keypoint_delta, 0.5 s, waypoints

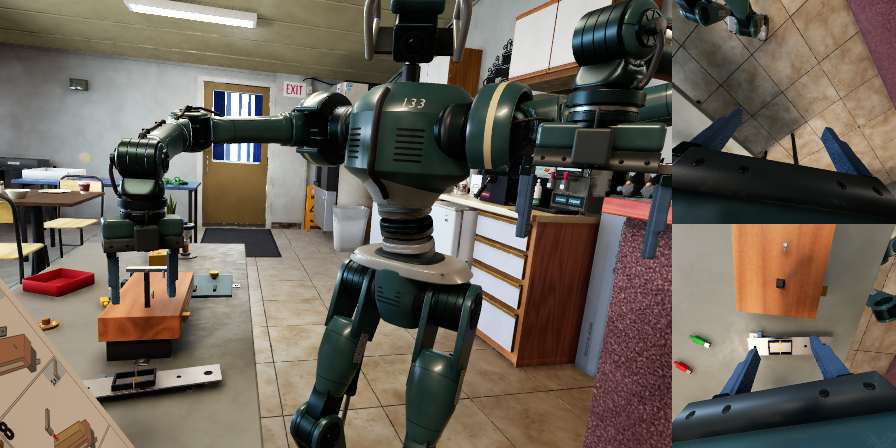R -290 236 614, 0 100 0, 84 0 54, 70. L 277 72 438, 0 100 0, 79 0 -62, 110. Base. Camera 373, 1 17 99, 100 -7 0

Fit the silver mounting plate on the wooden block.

R513532466567501460434500542 L500500500 B500500500
